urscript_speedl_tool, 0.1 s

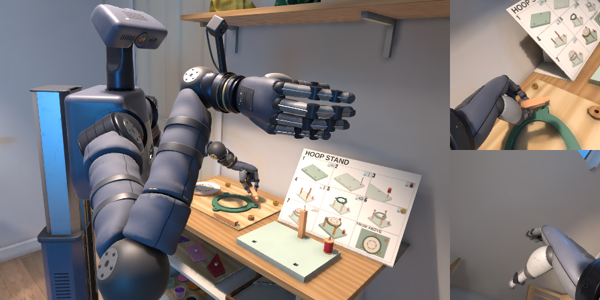R 152 45 481, 100 0 -3, -3 7 -100, 96, tips 15 -12 123, 21 106 124, 4 106 125, -13 107 122, -28 104 102. L 134 522 1313, 27 96 -8, -92 23 -31, 5, tips 15 -31 124, 17 -59 126, 6 -45 63, -10 -43 56, -22 -41 51. Base. Camera 600, 1 26 96, 100 -4 0

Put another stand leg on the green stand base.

speedl(in_tool([0.000, 0.000, 0.000, 0.00, 0.00, 0.00]), a=5) # right
rq_move(0) # right
set_thumb([0.000, 0.000, 0.000]) # right
set_index([0.000, 0.000, 0.000]) # right
set_middle([0.000, 0.000, 0.000]) # right
set_ring([0.000, 0.000, 0.000]) # right
set_little([0.000, 0.000, 0.000]) # right
speedl(in_tool([0.212, 0.047, -0.048, 0.27, -0.63, 0.76]), a=5) # left
rq_move(255) # left
set_thumb([0.000, 0.000, 0.000]) # left
set_index([0.000, 0.000, 0.000]) # left
set_middle([0.000, 0.000, 0.000]) # left
set_ring([0.000, 0.000, 0.000]) # left
set_little([0.000, 0.000, 0.000]) # left
set_base([0.000, 0.000, 0.00])
